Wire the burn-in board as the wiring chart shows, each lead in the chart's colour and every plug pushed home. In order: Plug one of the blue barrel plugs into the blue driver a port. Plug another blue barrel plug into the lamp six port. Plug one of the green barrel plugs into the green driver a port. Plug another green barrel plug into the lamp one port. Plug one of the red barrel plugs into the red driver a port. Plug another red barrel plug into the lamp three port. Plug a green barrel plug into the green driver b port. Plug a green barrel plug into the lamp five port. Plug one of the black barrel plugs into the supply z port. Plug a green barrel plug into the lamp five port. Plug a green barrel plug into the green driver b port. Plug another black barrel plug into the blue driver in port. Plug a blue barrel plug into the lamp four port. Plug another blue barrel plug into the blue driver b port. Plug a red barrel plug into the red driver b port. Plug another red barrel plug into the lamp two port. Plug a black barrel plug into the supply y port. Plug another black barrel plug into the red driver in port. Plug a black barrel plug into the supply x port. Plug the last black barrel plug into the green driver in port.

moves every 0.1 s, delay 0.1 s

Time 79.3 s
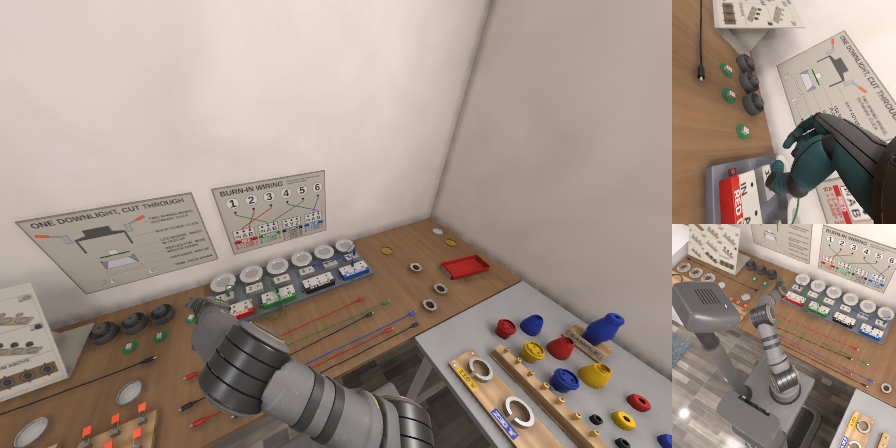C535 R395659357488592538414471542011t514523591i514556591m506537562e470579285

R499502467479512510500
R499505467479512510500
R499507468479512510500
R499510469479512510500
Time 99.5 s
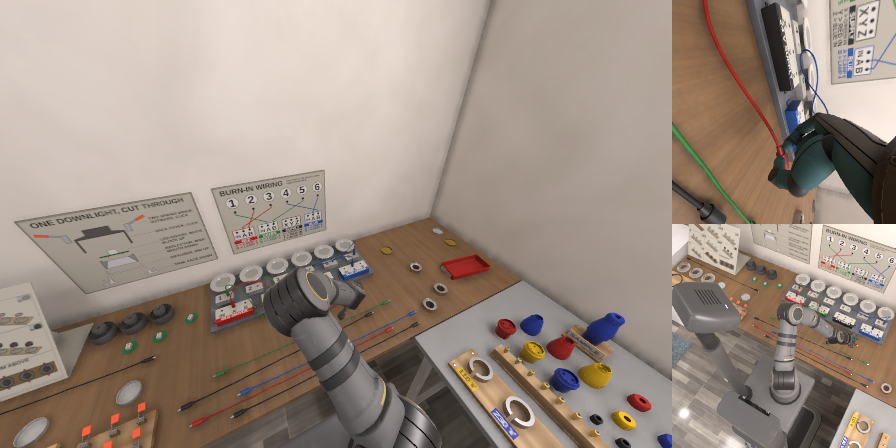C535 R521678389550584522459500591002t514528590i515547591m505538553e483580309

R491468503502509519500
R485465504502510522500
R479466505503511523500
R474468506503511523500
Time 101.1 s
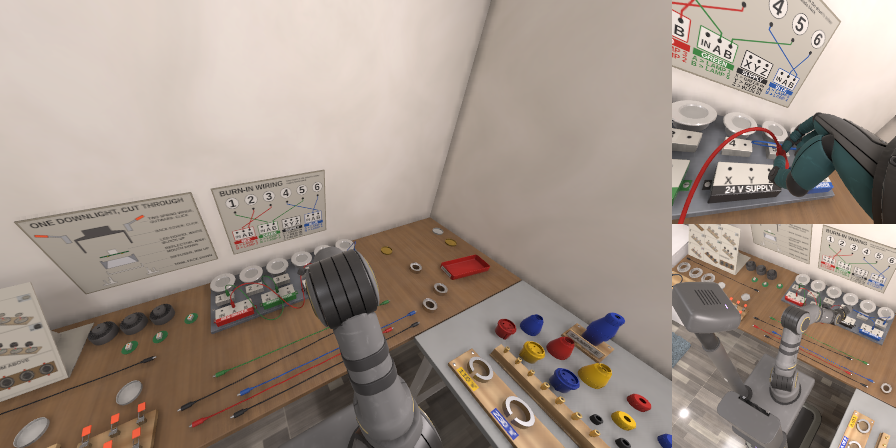C535 R482652398470591528518477596002t515528590i515548591m505538553e501563302

R460494513503511524500
R460495513503512523500
R461497513503511523500
R461497514503511523500
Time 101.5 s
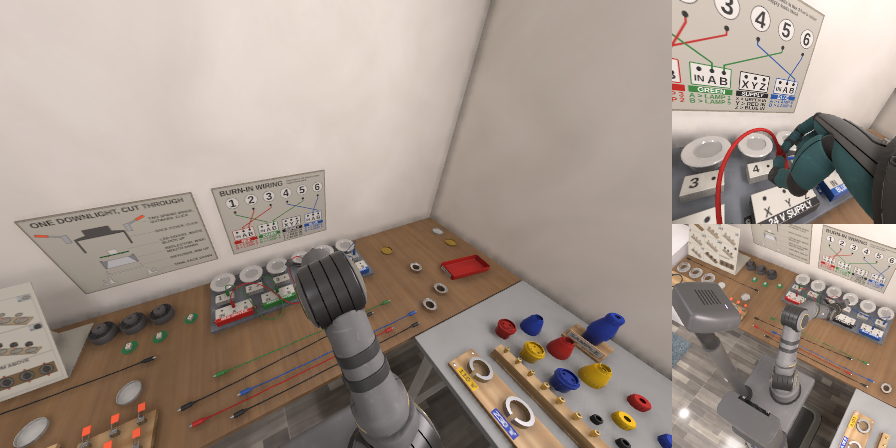C535 R469649402452580535535481592002t515528591i515547592m505538553e497566304

R461500514503511524500e477518507
R461502515503511524500e475521507
R461507516503511523500e474526509
R463514516503511522500
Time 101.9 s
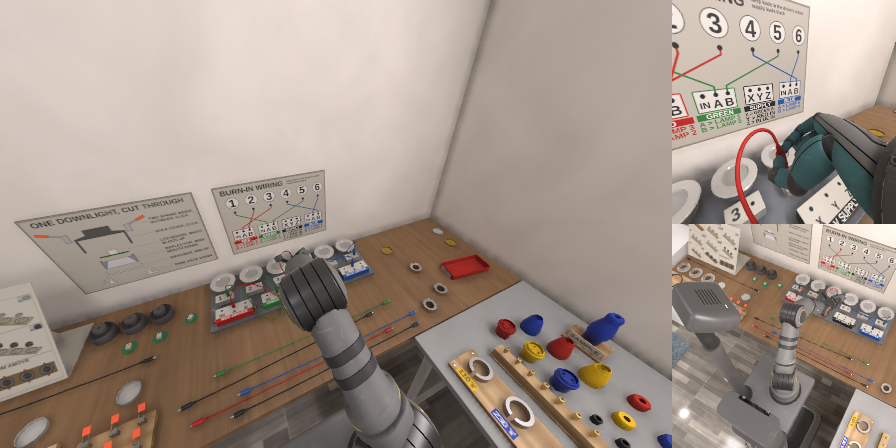C535 R457649407438565544550489586002t515528591i515547592m505538553e491571306

R468530515502508516500
R475544512
R484549508
R492546505
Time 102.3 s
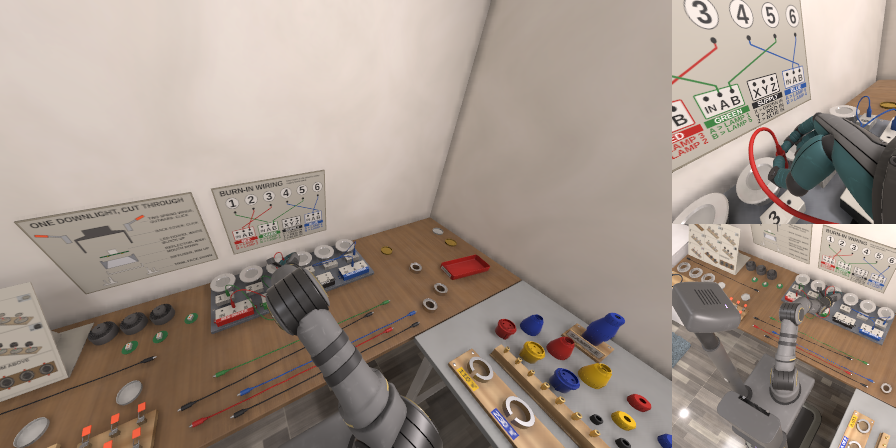C535 R446658412432553550558497582002t515528591i515547592m505538553e483581311

R498537502
R500528501t502515492i503486491m500500499
R500518500t501510495i502490494
Rt501509496i502492495
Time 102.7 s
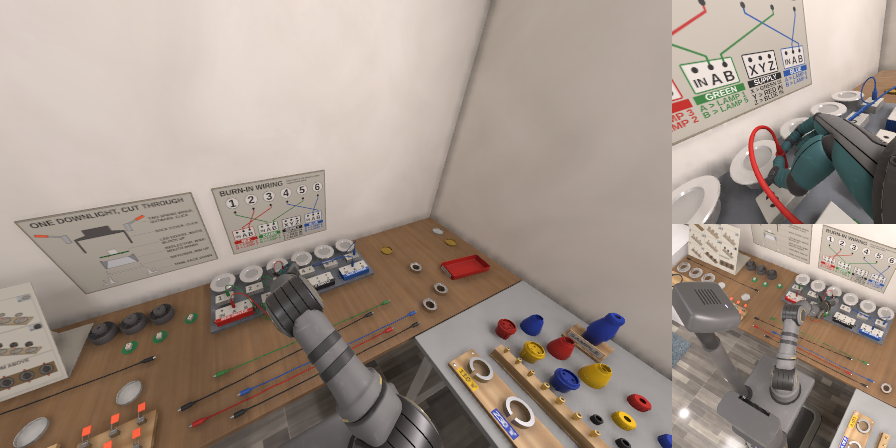C535 R445669413432553551558497581002t515528591i515547592m505538552e480591315

hold
hold
hold
hold
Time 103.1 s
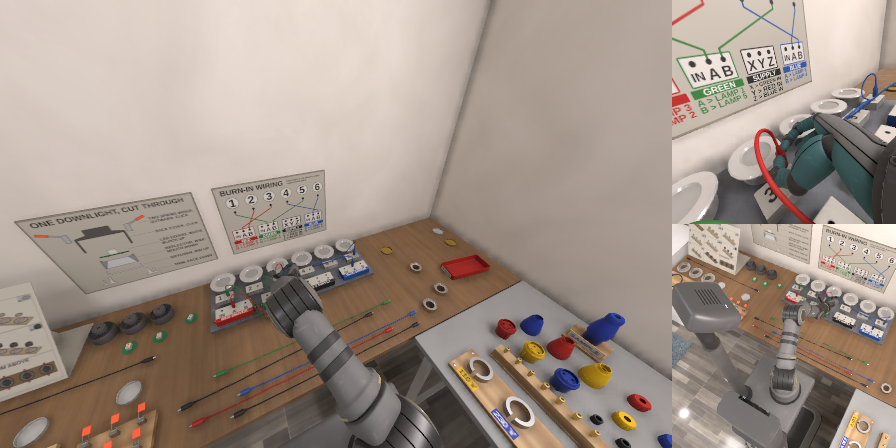C535 R445671413432553551558497581001t515528591i517547592m505538552e480593316

hold
R502503499496500499500
R502506498493500499500
R502507498493500499500
R501508499
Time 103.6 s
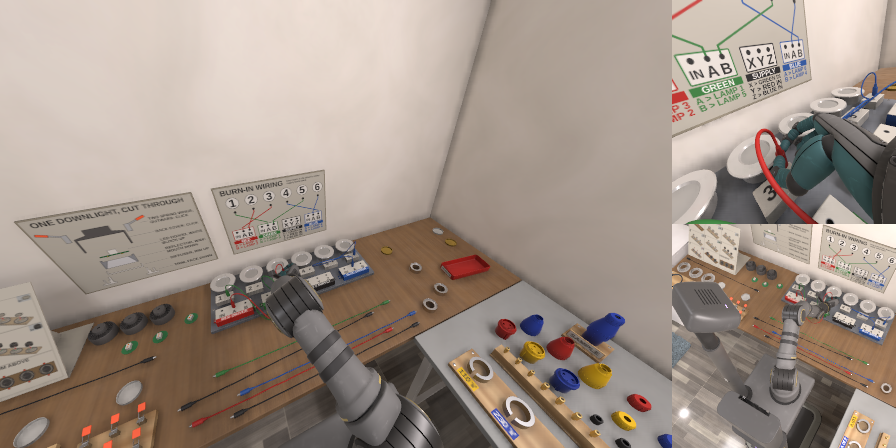C535 R445672413432555549558499582001t515528591i517547592m505538552e480592316

R501507500
R501506500499500500500
R500505500
R500504500
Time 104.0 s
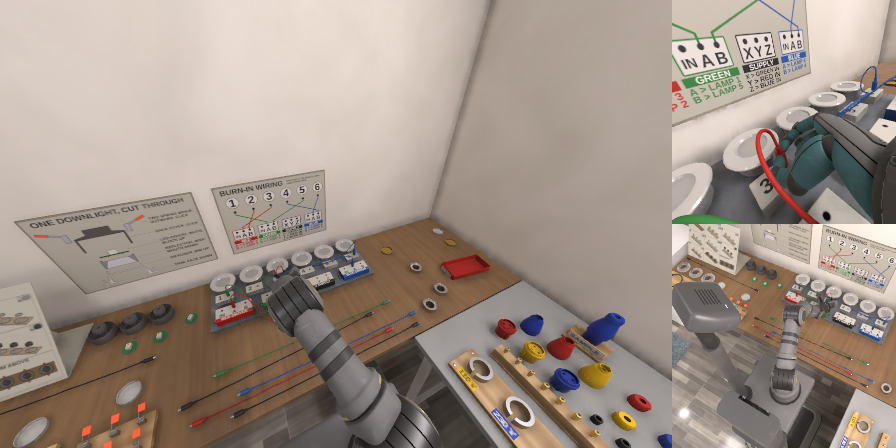C535 R445674412432557547558502582001t515528591i517547592m505538552e480593316

hold
Rt502510495i501490493m500500501
Rt502512494i501488492
Rt503514493i503486491
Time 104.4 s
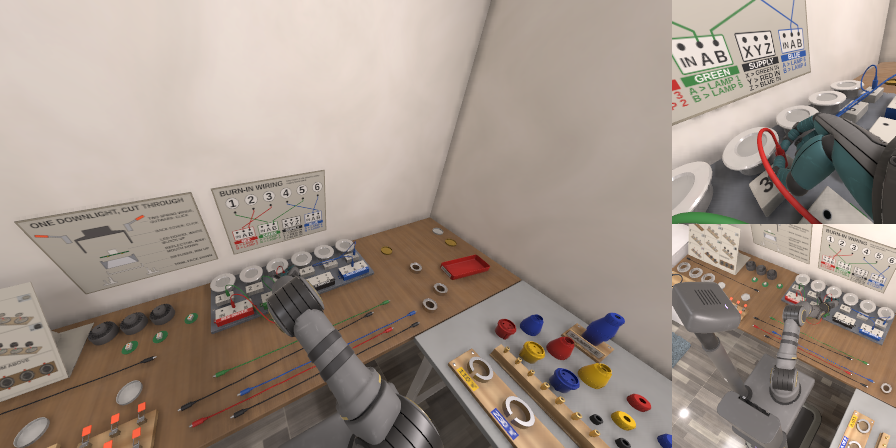C535 R445675412432557547558502581002t515528591i516548592m505538552e480594317

R500502499t502516491i503485489
Rt502517490i504483488
Rt503520488i505481486
R500502500502500498500t503521487i504480485
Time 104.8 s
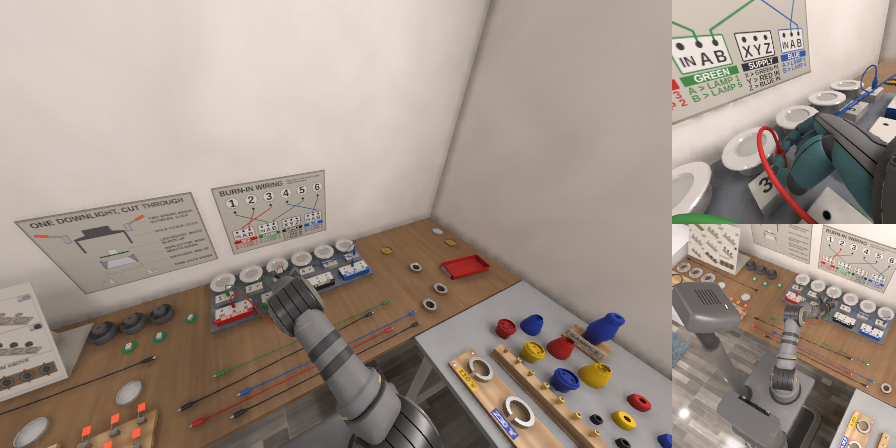C535 R445675412432557547558502581002t515529591i516548592m505538553e480594317

R500503500504500496500i505480484
R499504500504500495500
R499506500
R499507499
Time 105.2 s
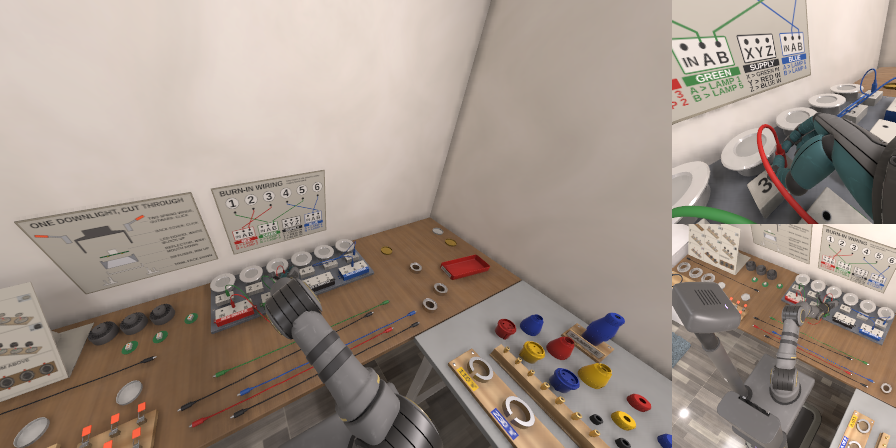C535 R445675413434557549558497581002t516528591i515548592m505538553e479595316

R499509499
R499510499500500500500
R499511499
R499512498
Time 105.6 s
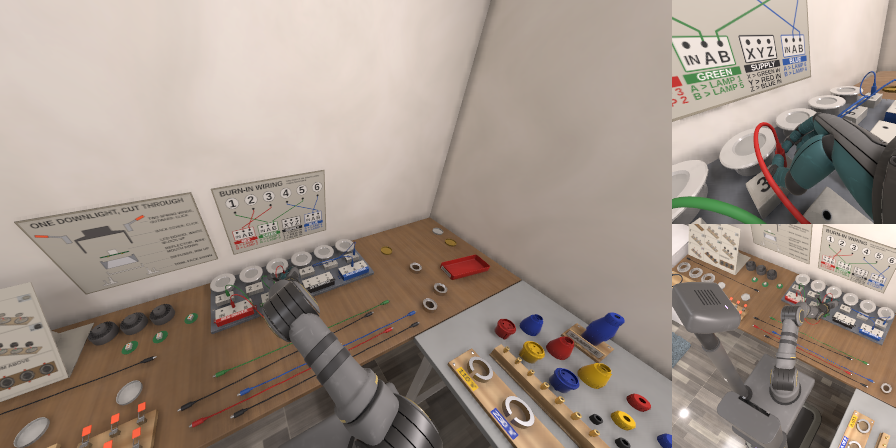C535 R447677409435557549558495582002t517528591i515548591m505538553e480598312

R499512498
R499512498
R498508499
R499505499
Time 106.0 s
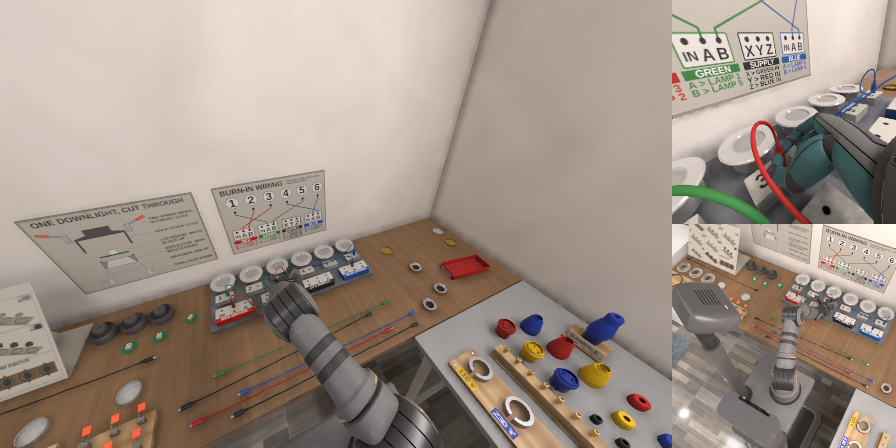C535 R447679409435557550558495582001t518529591i515548591m505538553e480599312

R499503500t499521486
hold
hold
hold
R500502500t499517490i503484489
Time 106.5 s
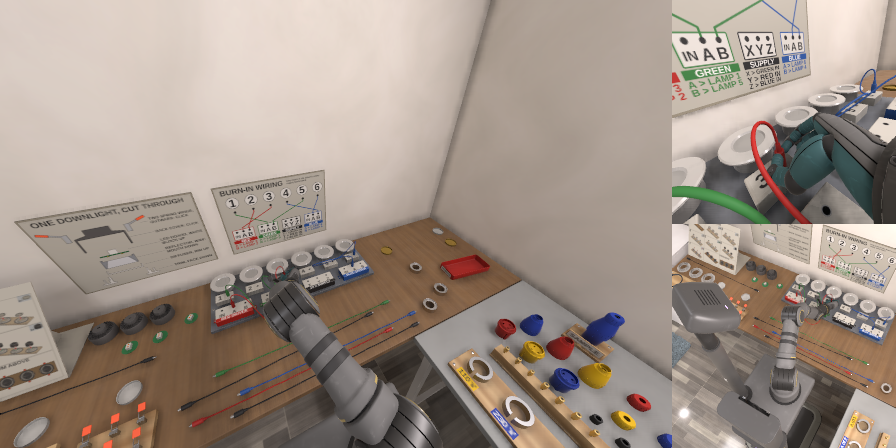C535 R445677413435557550558495581001t518529591i516548591m505538553e478597316

R500501500t499506497i501494497
R501500500t500499500i500501500
R501498499t500498500
R505491494t500498500i500502500
R508482488500499500500t500497500i500502500
R507472475500497499500t499495500i499507500m500500501
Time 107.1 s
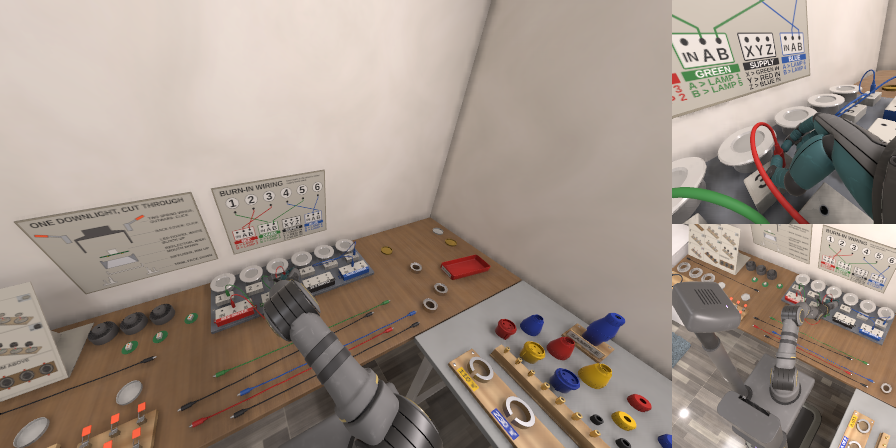C535 R446676412435558549558496581004t518526591i515549591m505538553e478596316

R502466464499494498500t498497500i499506500m500499505e507457477
R494465453499488496500m500500505
R487468446498483493500t498500500m500500505
R481473441498479492500m500500505
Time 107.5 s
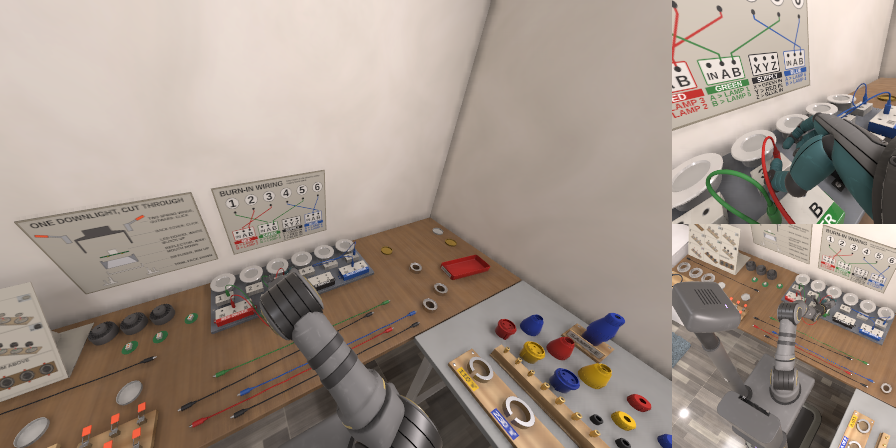C535 R446666400433560544552495585010t516523591i514555591m505537557e480584310

R476478439498477491500
R473483438498477491500t499500500
R471487438498477491500m500500501
R470492437498477491500m500500501
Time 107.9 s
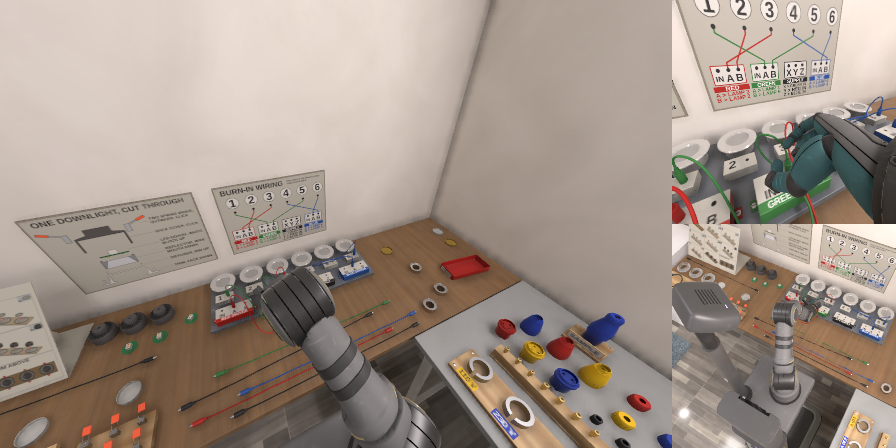C535 R439660381431567527530492595010t515523591i514556591m505537562e485572302

R470496437498476491500
R470500437498476491500
R469503437498476492500
R470508438498477492500
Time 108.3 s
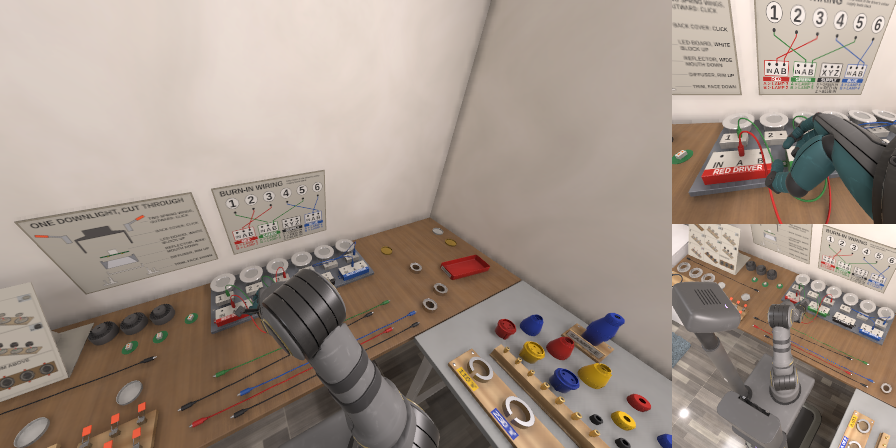C535 R429659361433574509505492600010t514523591i514556591m505537562e489565295

R471513439498477491500
R472519441498477491500
R474525443498477491500e487507495
R477534449497478492500e482513500
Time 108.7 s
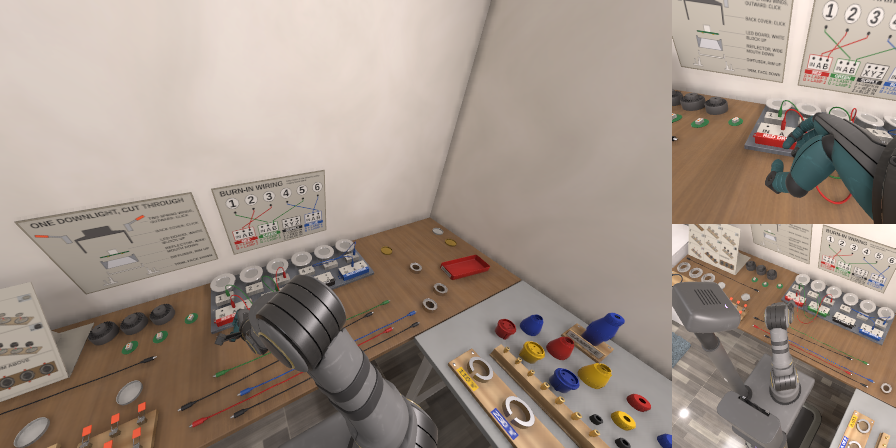C535 R420663342440580492480495598010t514523591i514556591m505537562e489564291

R481540456498479492500
R486541468498485494500
R492538479499491497500
R496532488
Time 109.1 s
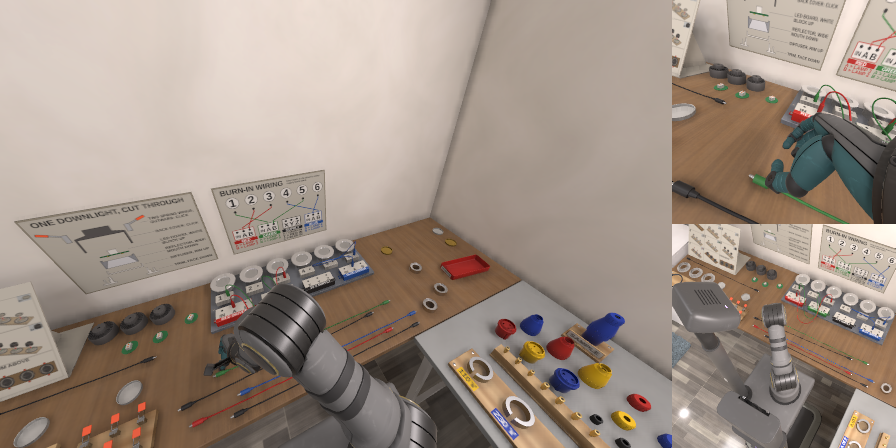C535 R414675328450584479460499592010t514523591i514556591m505537562e482569291

R499525494
R500516498
hold
hold
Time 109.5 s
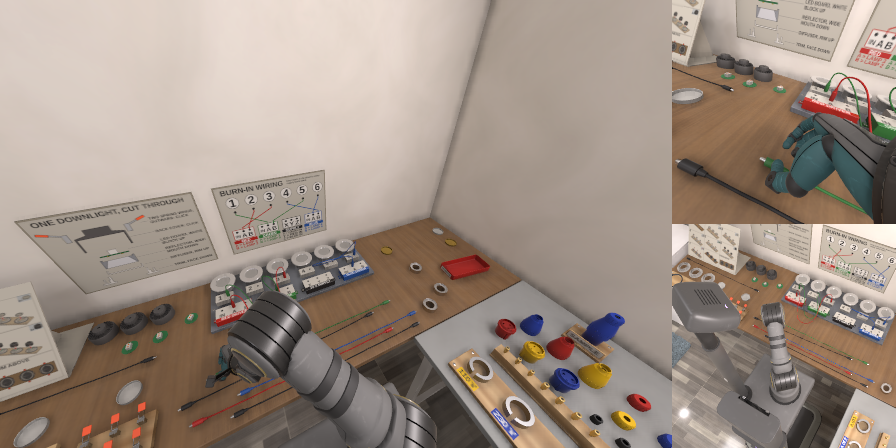C535 R414683326451584478458500591010t514523591i514556591m505537562e477574293

hold
R501500500
hold
R501501500
R501506500
R501513500499501500500
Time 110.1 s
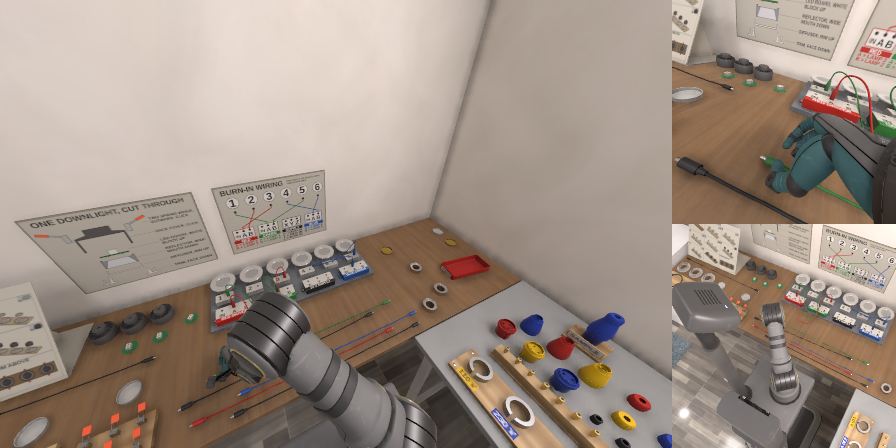C535 R414684325451584478458500591010t514523591i514556591m505537562e477575293

R501515500
R501514500
R501511501
R501509501
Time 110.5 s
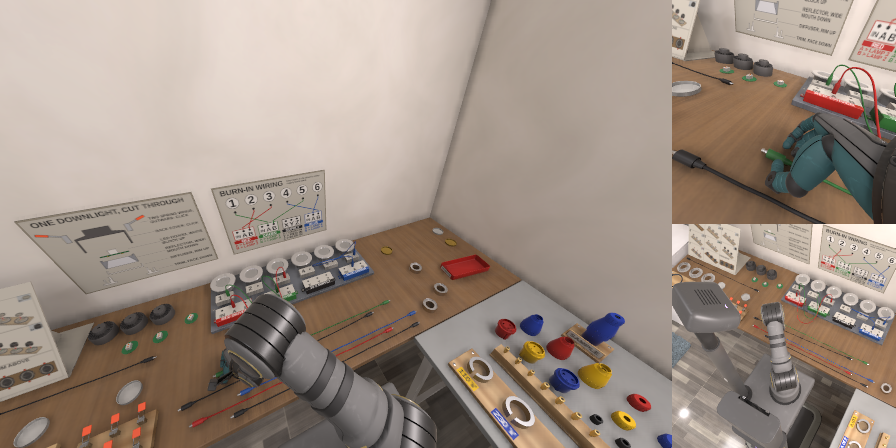C535 R414688325451584477459500591010t514523591i514556591m505537562e475578294

R501506501
hold
hold
hold
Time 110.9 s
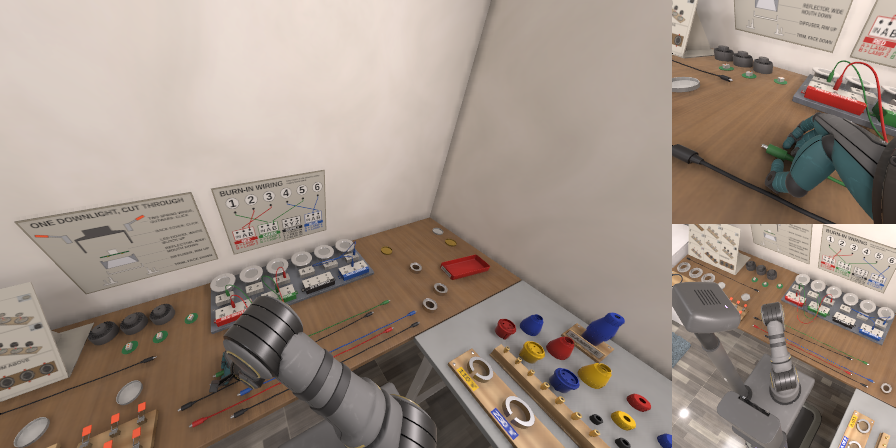C535 R414690325450584477459500591010t515523591i515556591m505537562e474580295

Rt500505500i501495500
hold
hold
Ri500495500
hold
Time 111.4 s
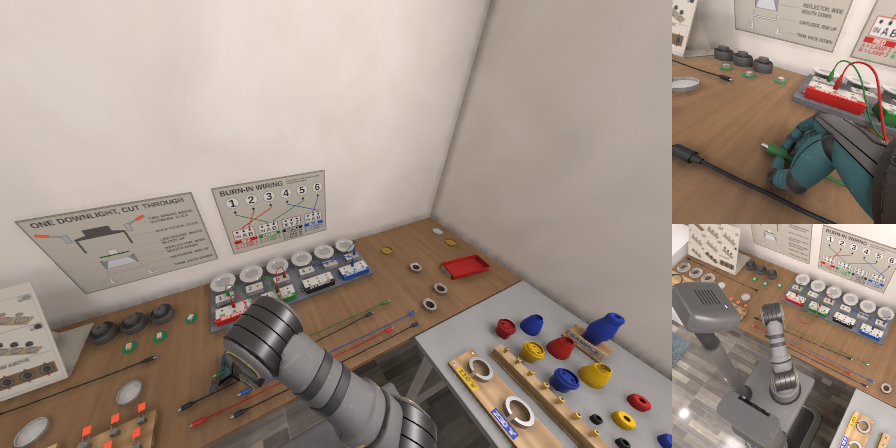C535 R414690325450584477459500591004t516527590i515551591m505537562e473580295

Rt499501500i500496500
Rt499501499i500498499
Rt500508495i502492495m500500498
Rt501514491i503486491m500500497
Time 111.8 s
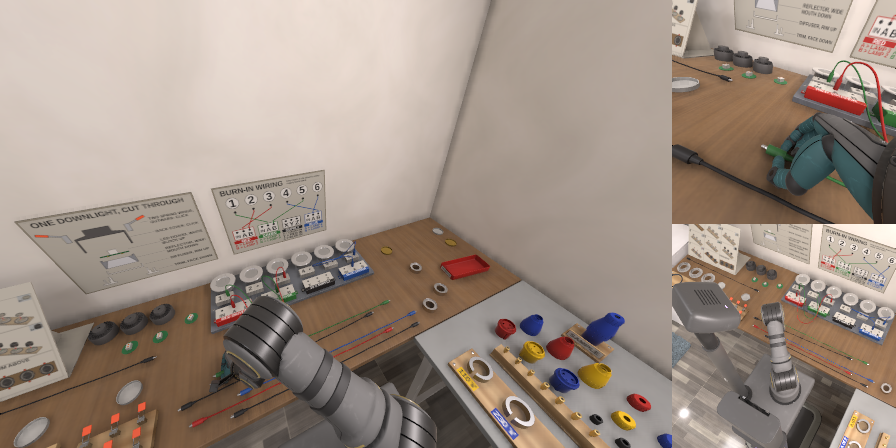C535 R414690325450584478459500591003t515528591i515549592m505537562e473580295

Rt501515491i503486491
R501498500t501515493m500500497
R501494500t501513494i502487493
R501488500t502514493i503486492m500500497
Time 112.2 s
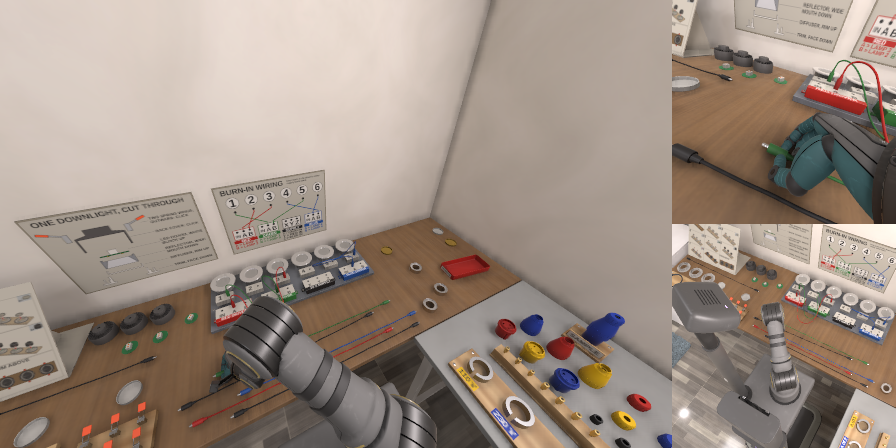C535 R414690325451584477459500591000t515529589i516547590m505537559e474580295

R500481501t501510495i502489495
R500475501t501506497i501493497m500500497
R501471501
R501473501t501507497m500500498
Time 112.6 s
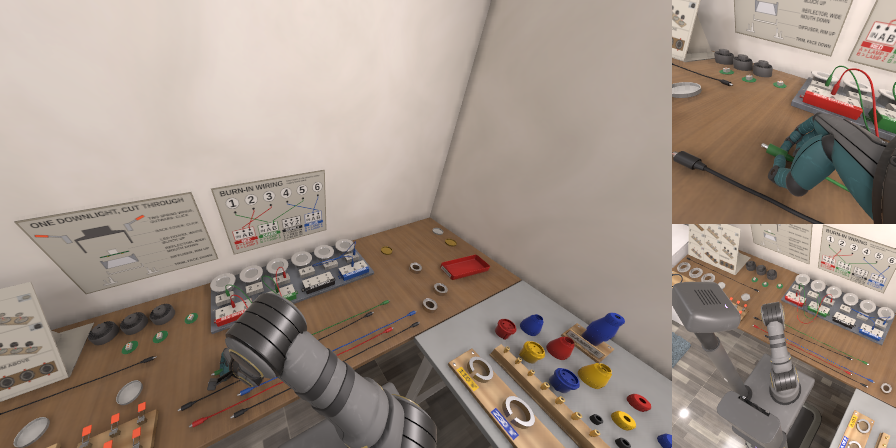C535 R414685325451584478459500591000t515529590i515547591m505537556e476576294

Ri501493496m500500498
hold
hold
hold
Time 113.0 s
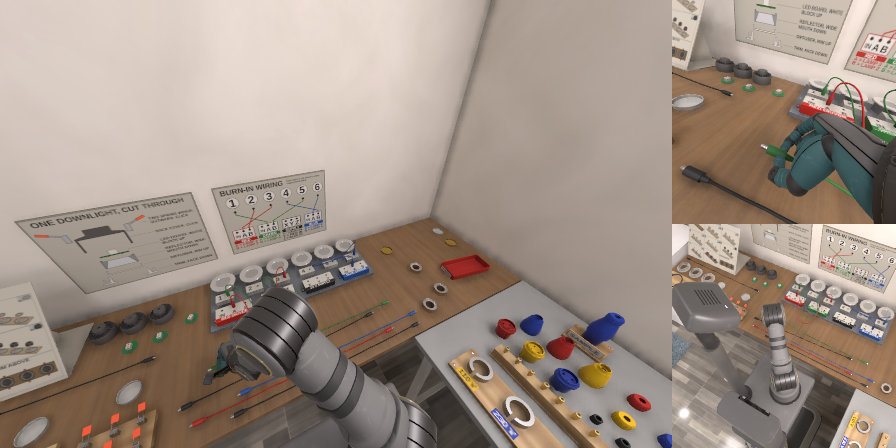C535 R414679325451584478459500591001t515529590i516547591m505537553e480572292

R501499500
hold
R501493501503498499500
R502483503509494497500
R505474506514490496500
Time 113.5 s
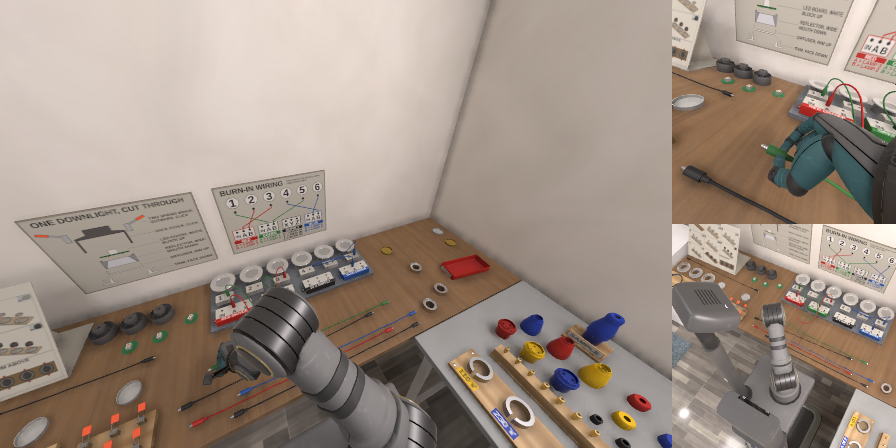C535 R414678325451585478458499591001t515529590i515547591m505537553e480571292

R508469510518487494500
R512468514520486494500
R515470518521486493500
R517472521521486493500
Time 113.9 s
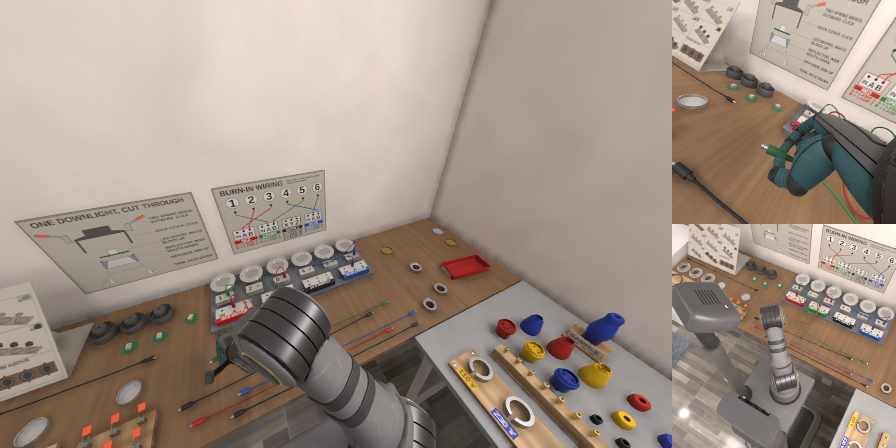C535 R417669329459590489446486583001t515529590i515547591m505537553e484566288

R519475524521486493500
R520478526521486493500
R521480527520486493500
R521482527520486493500
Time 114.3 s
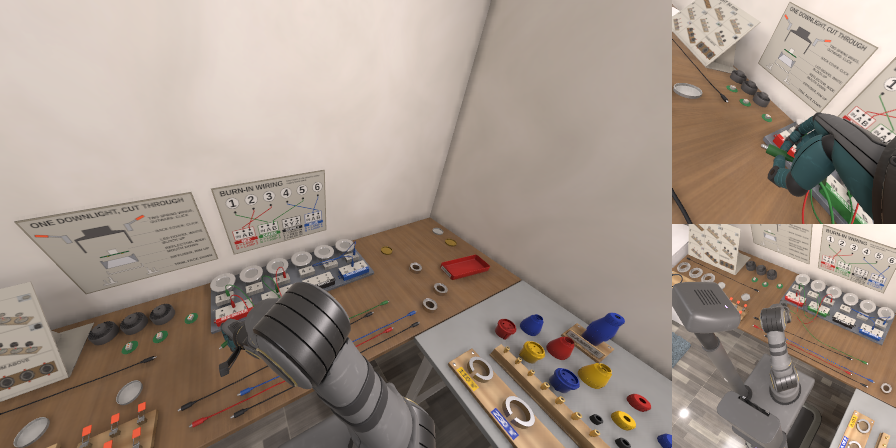C535 R423662336466594504433473569001t515529590i515547591m505537553e490562286

R521483528520486493500e510494501
R521485529521486493500
R521486530521486493500
R521487530521486493500t502509496i502491495m500501500
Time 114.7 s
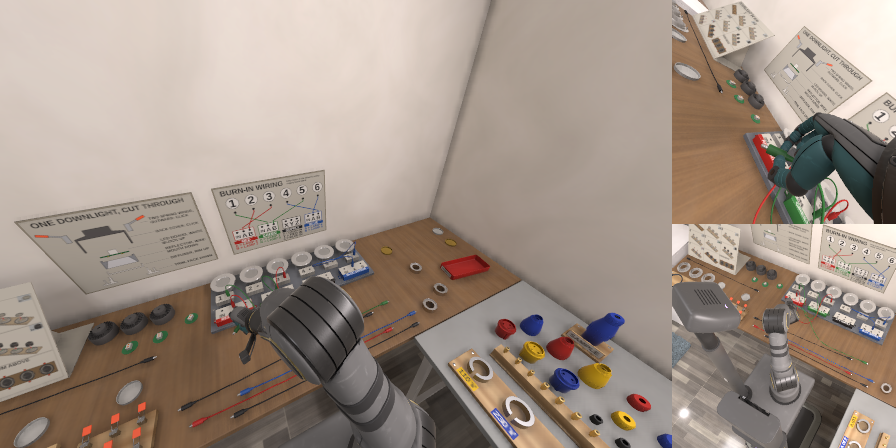C535 R429657345472594520421465551001t515529590i515547591m505537553e493560287

R521488531521486493500t502508496i502492495m500501499
R520489531521486493500t501509496i501491495
R520490532520486493500t501511495i501489493
R519491532520486493500t501509496i501491495
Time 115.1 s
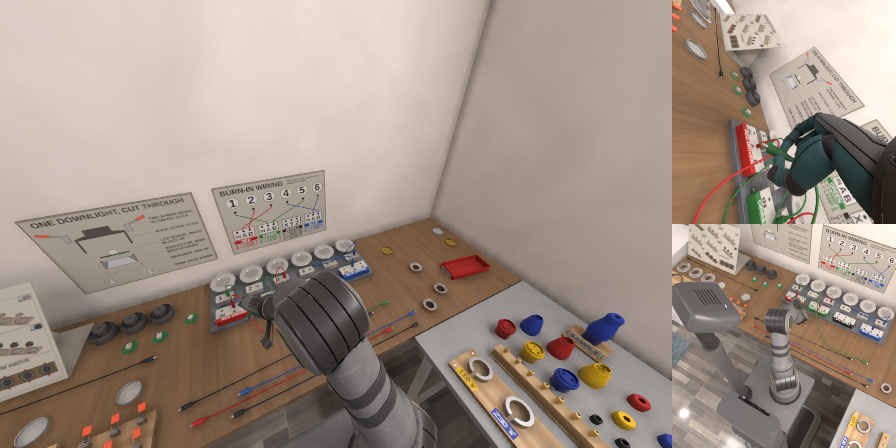C535 R435653355474589537412462530001t516529590i515547591m505538552e495560288

R519491533520486493500t501511495i502490494
R519492533521486493500t501509496i502492495
R518493533521485493500t501511495i502490494
R518494534521485493500t501512494i501488492
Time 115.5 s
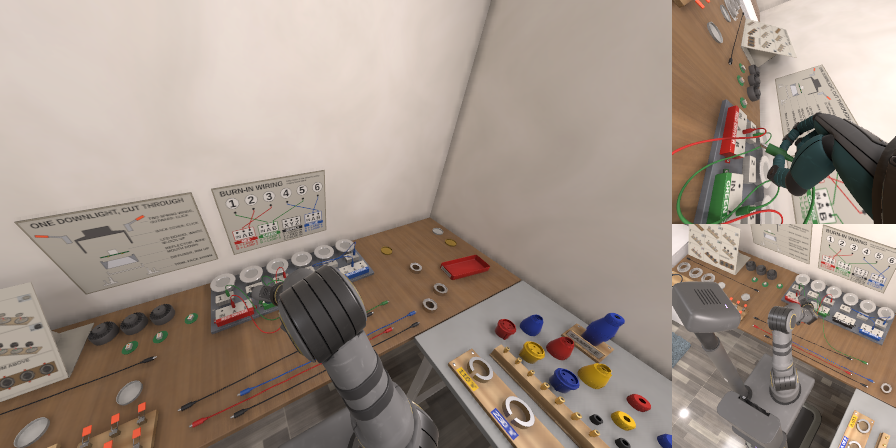C535 R441650366474581552407465508001t516529590i517547591m505538552e495561292

R517495534521486493500t502514493i502487491
R516496535521486493500t502516492i503485490
R515497535521486493500t502516491i503485489
R514498536521486493500e488518521
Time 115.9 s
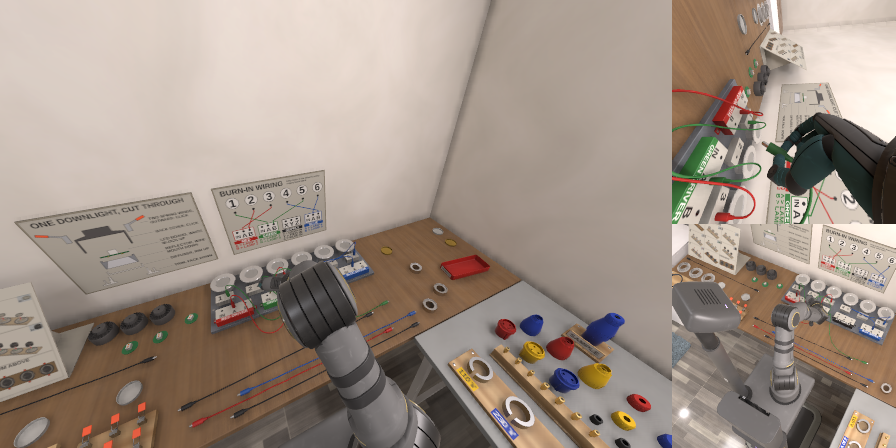C535 R446648377471570565405473486000t516529590i516547591m505538552e493564297

R513500536521486493500t501514492i503486490e488521523
R511504537520486494500t501512494i502487492e488525525
R509509538519487494500i502488492
R507521536515489495500
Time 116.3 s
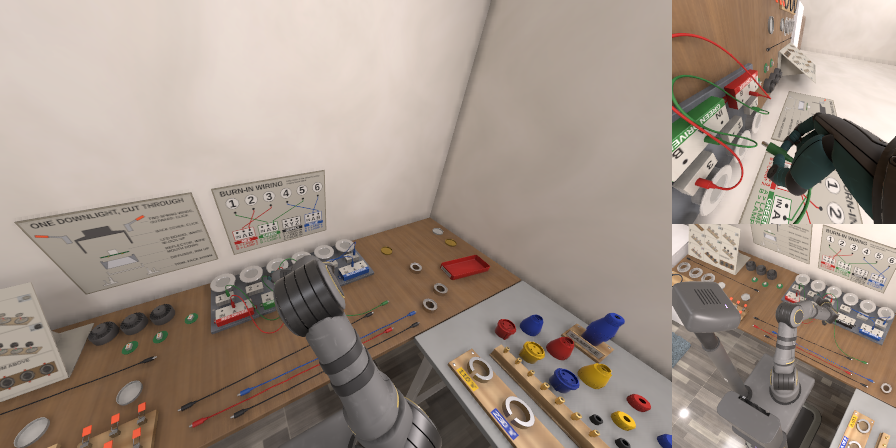C535 R449648388465557574407486467001t516529590i516547591m505538552e490570304

R504537530t501511495i502489493
R501548521505497499500t501513493i502487491
R500549513t501514492i503486490
R500542506t502516491i504485489
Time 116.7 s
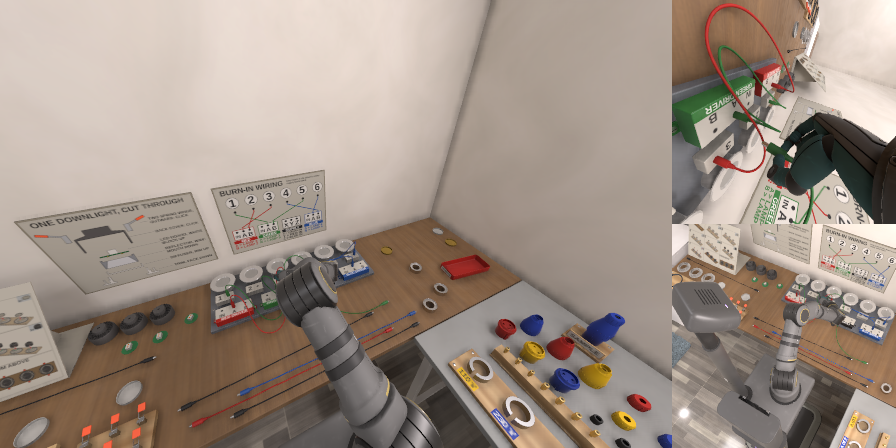C535 R450658397461550577409493458001t516529590i516547591m505538552e487581314

R501533502
R501522500t501514492i503486490
Rt500510495i502490494
R501505500t500506497i501493496
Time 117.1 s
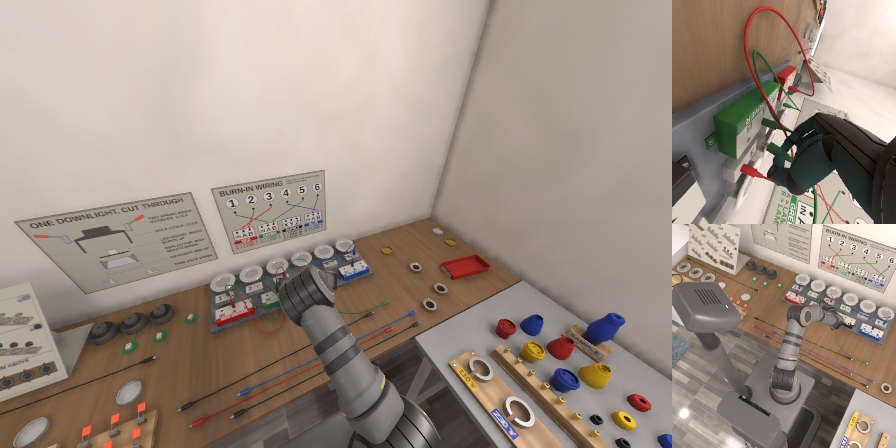C535 R450669398461550577409493458000t516529590i516547591m505538552e486589319

Ri501493496
hold
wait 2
R501503500502500498500
R501506500504500496500
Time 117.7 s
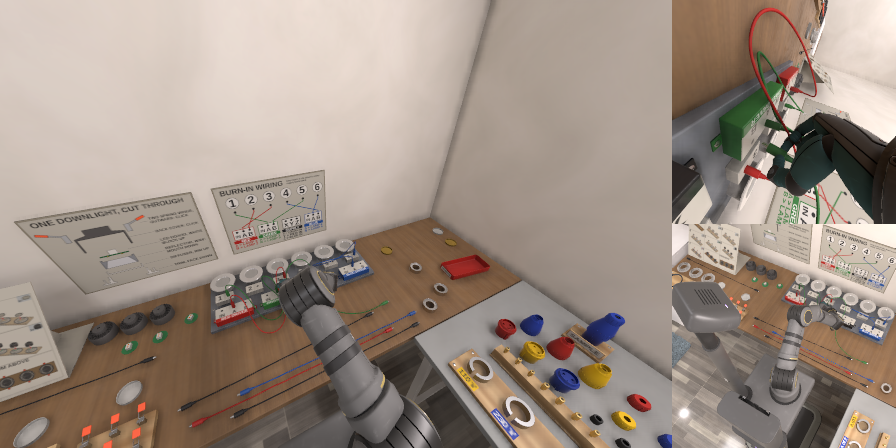C535 R450669398461550577409493459001t516528590i516547591m505538552e485590319

R501508500
R500508500503500498500
R501507500
R501506500
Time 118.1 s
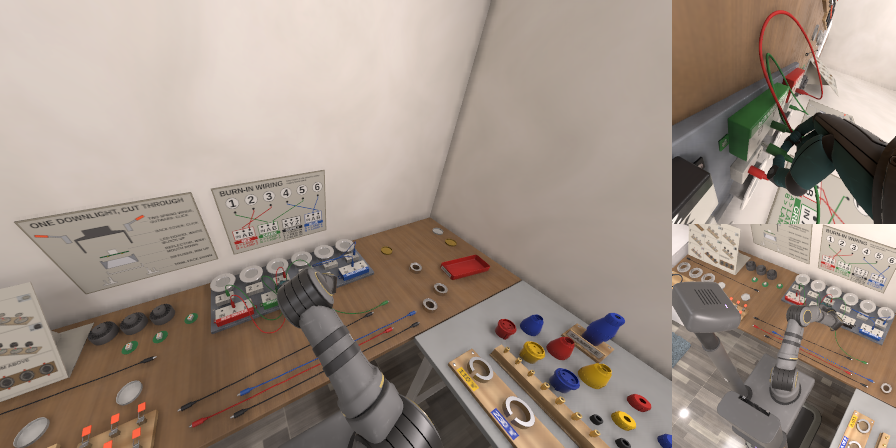C535 R451671398462548579409497458001t516528590i516547591m505538552e485591319

R501505500t500508496i502492496
R501504500
Rt500509496i501491495
R502503501t500511495i500489493
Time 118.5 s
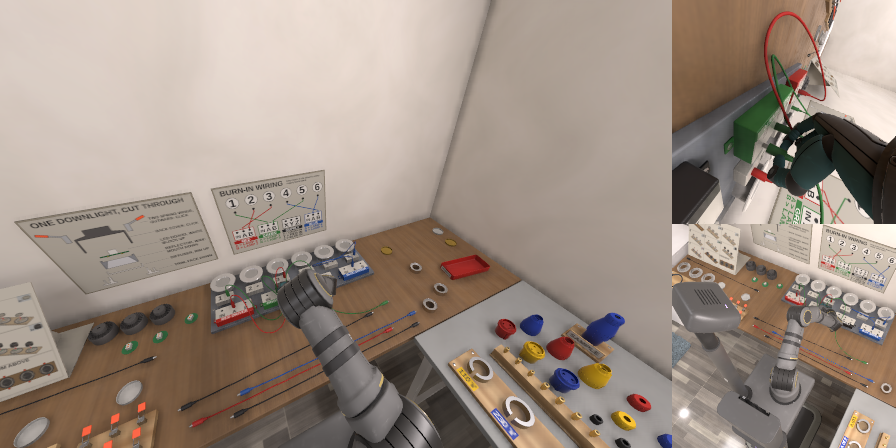C535 R450673398462547579409498458001t516529590i517547592m505538552e484592320

Rt501513494i502487492
Rt502514493i503486492
Rt502516492i502484490
Rt503517490i504483488
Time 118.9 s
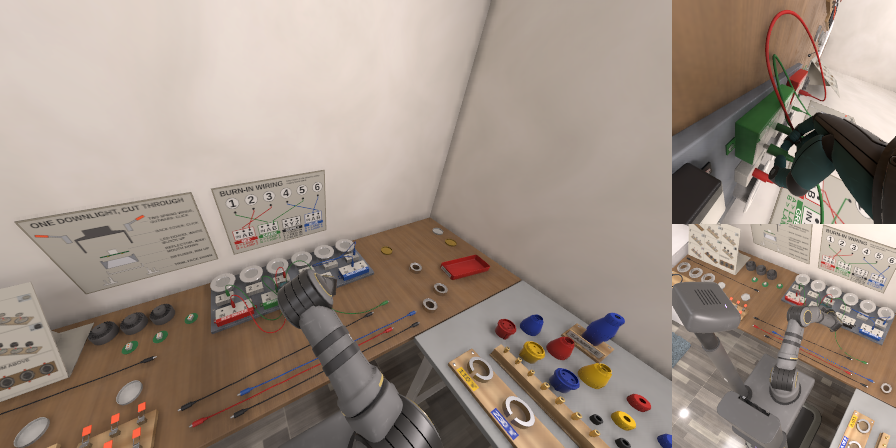C535 R451673398462548579409498458001t514529590i515547591m505538552e485593320

R501501500499500500500t503519489i504481487
R501502500497500501500t503520487i504480485
R501502500494500501500i505480485
R501503500492500502500t503521487
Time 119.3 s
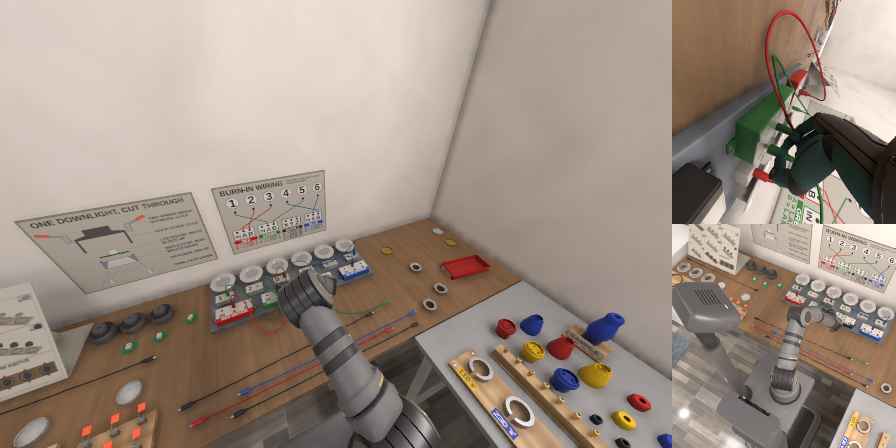C535 R451673398462548579409497458000t514530590i516547592m505538552e485593320

R502503500491499502500
R502504500
R502506500
R502507500
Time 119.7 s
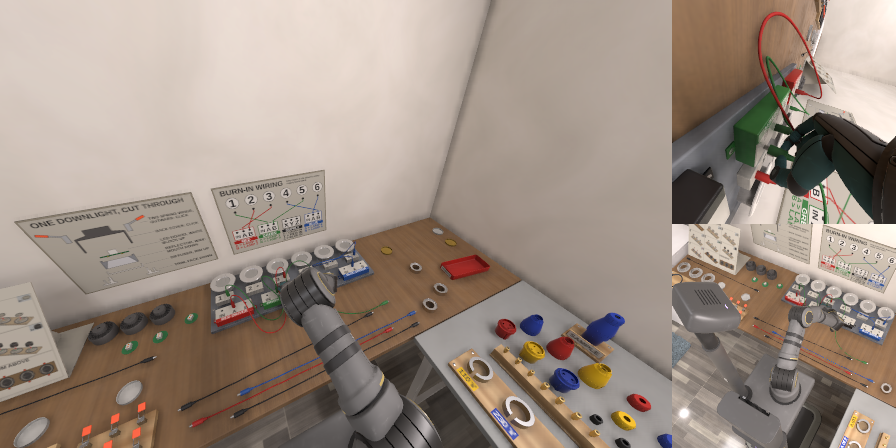C535 R451674398461553575410492458000t513530590i515547592m505538552e486593321

R502509500499500500500
R502510500
R502511501
R502512501
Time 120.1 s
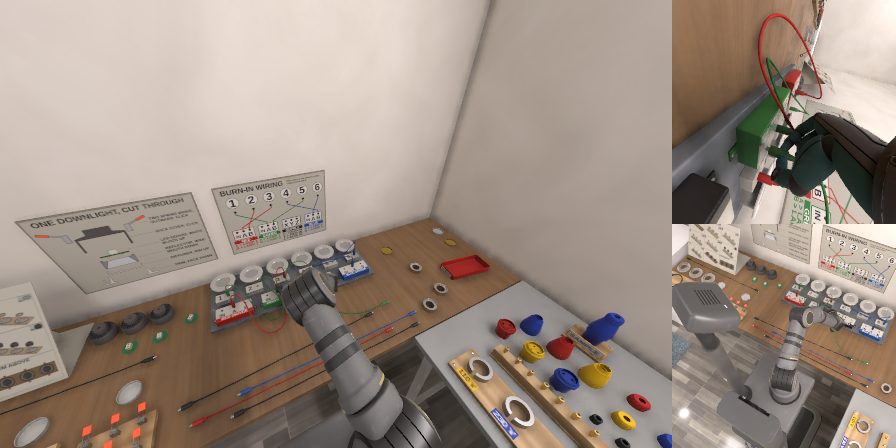C535 R451674398460554574410491458000t512530590i515547592m505538552e486594322

R502511501
hold
hold
R502506501
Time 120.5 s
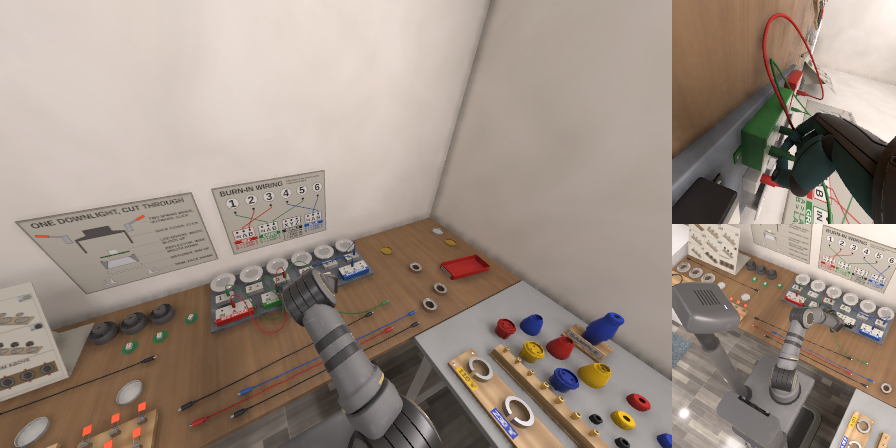C535 R450676399460554574410490458000t512530590i515547592m505538552e486595323

R501504500
R501503500
hold
hold
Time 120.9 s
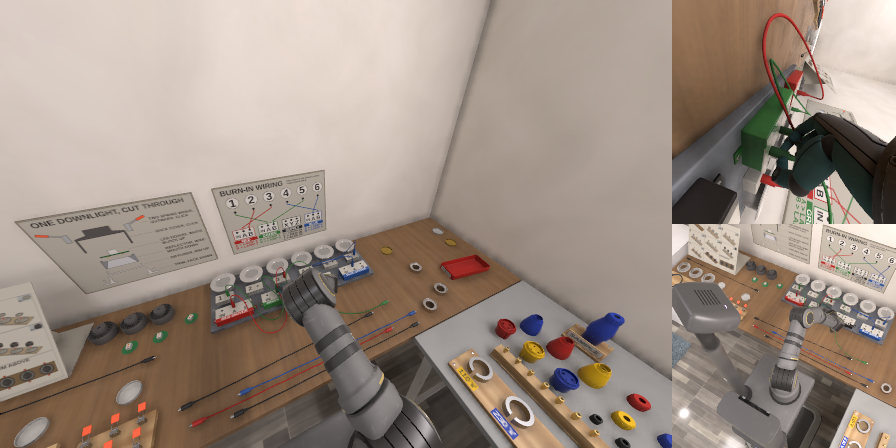C535 R450676398460554574410490458000t512530590i515547592m505538552e486595322

hold
R501502500t505518489i504481487m500500501
Rt504509495i502491493m500499504
R500501500t503497501i500504499m500499509
R501499499t503493501i499508500m500500507
R506491494t502492501i499509501m500500505
R512481489500501500500t501494500i499508500m500500503e500481490
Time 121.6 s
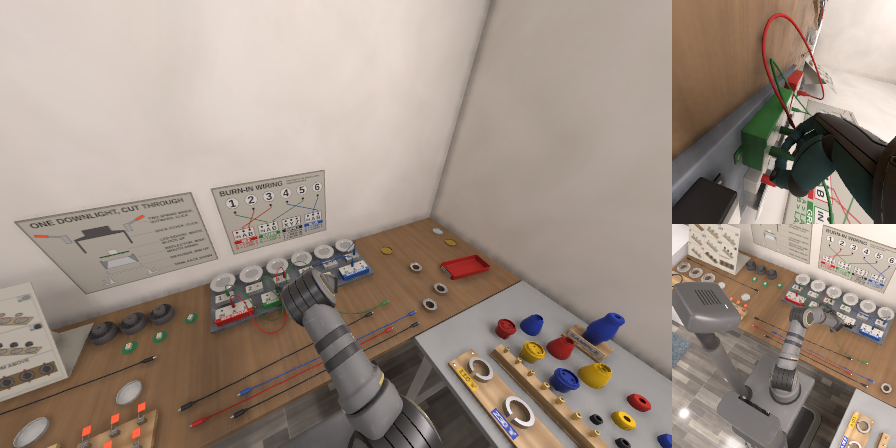C535 R451676398460555574410491458004t514527590i515551591m505537559e486594322

R524472485499504500500t500498500e503470485
R535468484497509500500i500501500e506464482
R543469486495515501500t500501500i500498500
R548472489494520501500
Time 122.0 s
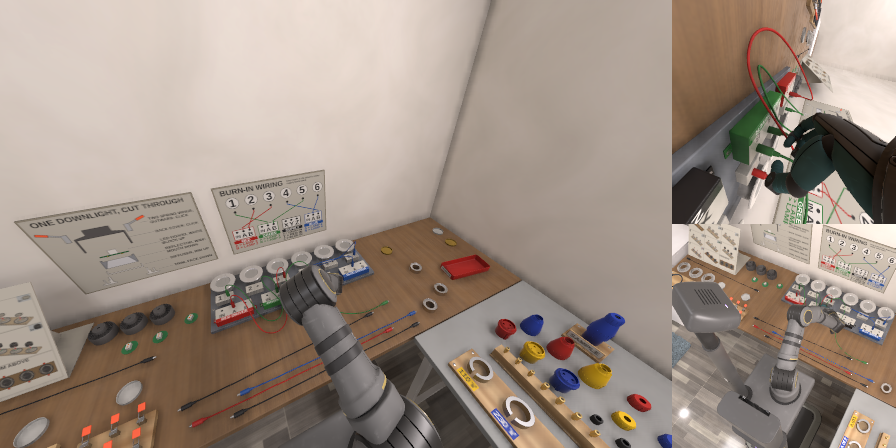C535 R457669394463555575408491461012t514522591i514558591m505537562e487587318

R550477492493523501500
R552481494492525501500
R553485496491526501500
R554487497491526501500
